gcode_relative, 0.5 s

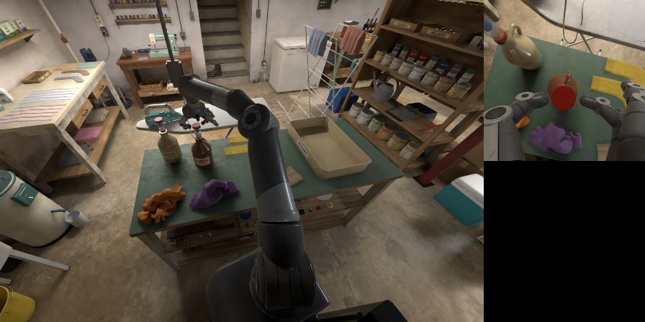R 872 22 309, 36 0 -93, 3 -100 1, 54, tips 0 -40 162, 30 107 169, 0 38 165, -30 108 170. Camera 13 124 899, 63 -28 -73, -40 -92 0

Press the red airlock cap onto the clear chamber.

G91 G1 X-7.3 Y-0.8 Z18.8 A0.0 B0.0 C0.0 S56.0
M100 (index) 0.0 12.2 -9.5
M100 (ring) 0.0 11.7 -8.8
